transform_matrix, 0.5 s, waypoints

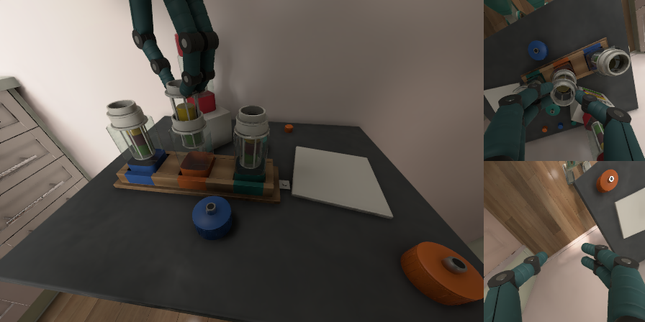R 415 -373 230, 2 3 -100, 35 94 4, 51, tips 0 -35 145, 12 34 147, -12 34 146. L 380 189 189, 0 -1 -100, 23 97 -1, 31, tips 0 24 146, 12 -24 147, -12 -25 147. Base. Head 20 40. Camera 188 29 243, 72 26 -64, 34 -94 0
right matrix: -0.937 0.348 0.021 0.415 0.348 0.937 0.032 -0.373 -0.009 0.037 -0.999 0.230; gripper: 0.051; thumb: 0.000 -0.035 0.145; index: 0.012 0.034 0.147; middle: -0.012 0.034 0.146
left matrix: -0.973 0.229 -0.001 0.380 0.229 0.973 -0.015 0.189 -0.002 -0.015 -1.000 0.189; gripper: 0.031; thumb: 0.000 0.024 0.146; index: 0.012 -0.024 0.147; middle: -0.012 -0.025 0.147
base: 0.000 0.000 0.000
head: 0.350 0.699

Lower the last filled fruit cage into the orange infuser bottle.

right gripper: 0.052; middle: -0.012 0.034 0.147
left matrix: -0.973 0.230 0.002 0.380 0.230 0.973 -0.022 0.189 -0.007 -0.021 -1.000 0.157; gripper: 0.016; thumb: 0.000 0.018 0.144; index: 0.012 -0.019 0.146; middle: -0.012 -0.020 0.145
